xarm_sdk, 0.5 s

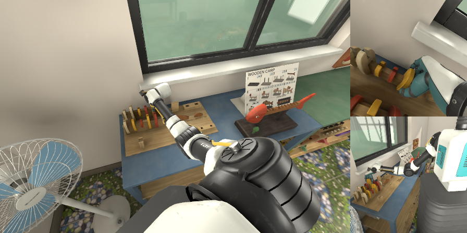R 618 -386 105, 10 20 -97, 90 -44 0, 38, tips 15 9 125, 15 79 126, 6 44 74, -10 40 66, -21 39 59. Base. Head -43 49. Camera 50 -58 740, 48 -45 -76, -68 -73 0
arm.set_servo_cartesian([617.7, -386.0, 105.4, -180.0, -13.1, 63.8])
arm.set_gripper_position(335)
arm.move_thumb(15.2, 8.6, 124.8)
arm.move_index(15.1, 79.0, 125.5)
arm.move_middle(6.3, 43.7, 74.1)
arm.move_ring(-9.8, 40.5, 66.4)
arm.move_little(-21.3, 39.5, 59.3)
base.move(0.0, 0.0, 0.0)
head.move(-43.0, 49.0)

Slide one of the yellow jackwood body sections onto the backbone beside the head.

arm.set_servo_cartesian([617.1, -385.9, 104.7, -179.9, -13.1, 63.7])
arm.set_gripper_position(189)
arm.move_thumb(15.2, 14.3, 123.8)
arm.move_index(15.2, 73.4, 124.5)
arm.move_middle(6.3, 43.7, 73.1)
arm.move_ring(-10.6, 40.5, 66.0)
arm.move_little(-21.3, 39.5, 58.3)
base.move(-0.1, 0.0, 0.0)
